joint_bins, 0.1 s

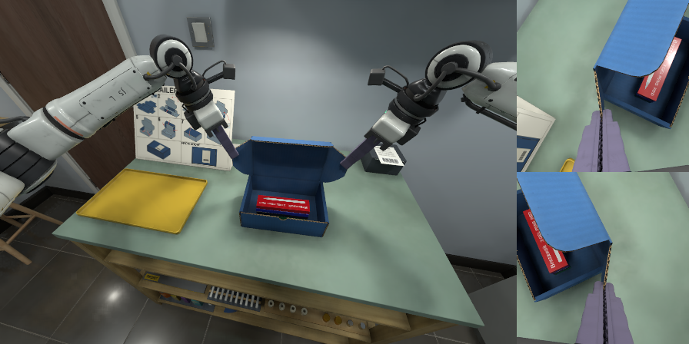R joints 92 40 -77 86 -87 83 -12, 570 -152 1008, 21 29 -93, 85 -53 3, 2. L joints 82 40 -63 90 -96 91 -7, 560 160 1008, 23 -28 -93, -81 -58 -2, 2. Torso joints 343. Base. Head 10 42. Camera 152 14 1319, 73 13 -67, 17 -98 0

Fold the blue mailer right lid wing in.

131 127 124 145 114 128 180 0 129 126 124 144 115 131 177 0 128 128 128 128 128 128
